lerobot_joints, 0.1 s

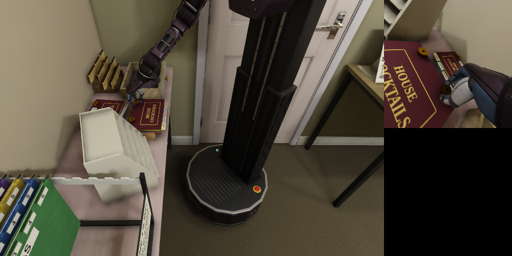R joints -3 37 -27 83 5 -36 48, 402 -289 817, -1 1 -100, 98 -19 -1, 10, tips 11 24 104, 13 55 104, 5 36 59, -8 34 53, -18 33 48. Torso joints 870. Base. Camera 687 509 1466, -43 -56 -70, -81 58 3
{"j1.pos": -2.7, "j2.pos": 37.0, "j3.pos": -26.9, "j4.pos": 82.7, "j5.pos": 5.4, "j6.pos": -36.0, "j7.pos": 48.1, "grip.pos": 12, "thumb_x.pos": 10.8, "thumb_y.pos": 23.6, "thumb_z.pos": 103.7, "index_x.pos": 12.6, "index_y.pos": 55.1, "index_z.pos": 104.4, "middle_x.pos": 5.5, "middle_y.pos": 36.3, "middle_z.pos": 59.2, "ring_x.pos": -8.0, "ring_y.pos": 33.6, "ring_z.pos": 53.0, "little_x.pos": -17.6, "little_y.pos": 33.1, "little_z.pos": 47.8, "t1.pos": 869.8, "forward.pos": 0.0, "left.pos": 0.0, "turn_left.pos": 0.0}

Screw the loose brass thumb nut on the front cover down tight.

{"j1.pos": -3.6, "j2.pos": 20.9, "j3.pos": -13.5, "j4.pos": 82.9, "j5.pos": -15.5, "j6.pos": -56.5, "j7.pos": 68.7, "grip.pos": 0, "thumb_x.pos": 14.0, "thumb_y.pos": 36.5, "thumb_z.pos": 100.3, "index_x.pos": 14.6, "index_y.pos": 44.2, "index_z.pos": 100.9, "middle_x.pos": 5.4, "middle_y.pos": 36.3, "middle_z.pos": 57.2, "ring_x.pos": -8.0, "ring_y.pos": 33.6, "ring_z.pos": 50.9, "little_x.pos": -16.8, "little_y.pos": 33.1, "little_z.pos": 46.0, "t1.pos": 870.2, "forward.pos": 0.2, "left.pos": 0.0, "turn_left.pos": 0.0}
